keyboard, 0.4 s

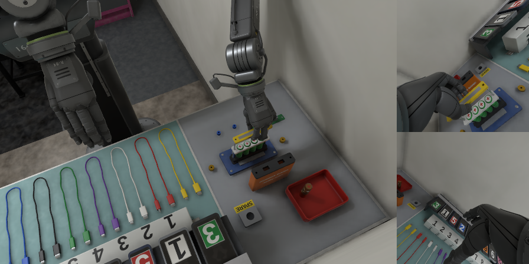R -200 395 281, 0 100 0, 39 0 -92, 81, tips 13 -10 103, 18 89 104, 3 90 105, -11 90 102, -24 88 86. L 101 637 384, 0 100 0, -39 0 92, 13, tips 13 -27 104, 20 -53 105, 4 -52 105, -8 -35 47, -18 -35 43. Base. Camera 774, -5 85 52, 100 6 0

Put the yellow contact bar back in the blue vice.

L> f8 w1 x13
